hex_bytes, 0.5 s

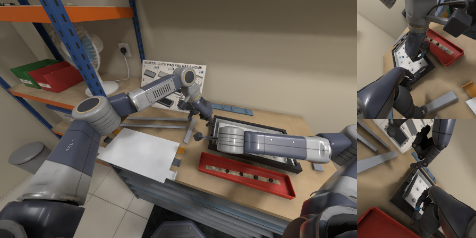R 209 467 312, 21 98 -2, 31 -5 95, 2, tips 17 35 105, 18 58 108, 6 44 66, -10 41 58, -21 41 53. L 98 403 413, -12 98 18, -95 -16 26, 47, tips 15 -4 123, 15 -89 124, 6 -44 74, -10 -40 66, -21 -39 59. Base. Camera 514, 0 68 73, 100 0 0

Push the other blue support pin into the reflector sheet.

8037F584D800800800FFF800800800800800800800800800800800800800800800800800800800800800814800800800800800800800800800800800800800800800800800800
